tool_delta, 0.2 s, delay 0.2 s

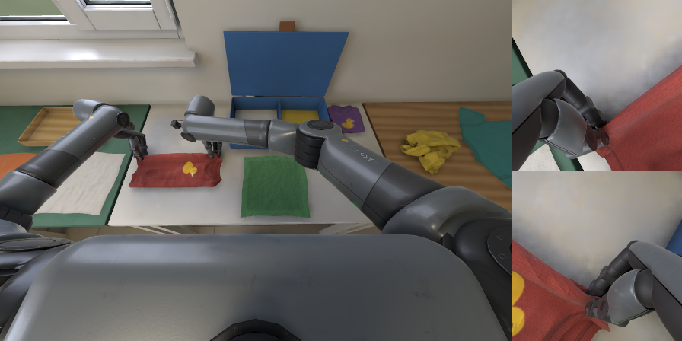R -181 596 380, 2 85 -53, -1 53 85, 0, tips 15 38 124, 24 53 126, 6 54 125, -13 49 121. L -465 596 371, 1 85 -53, 1 -53 -85, 0, tips 16 -37 124, 24 -51 125, 6 -50 125, -13 -49 121. Base. Head 0 63. Camera 625, 0 89 45, 100 0 0

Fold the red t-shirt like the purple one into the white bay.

R500500498500500500549t501475499i502526498m500523499r498524500 L500500497500500500549t500523500i502473500m500471500r498475500 B500500500
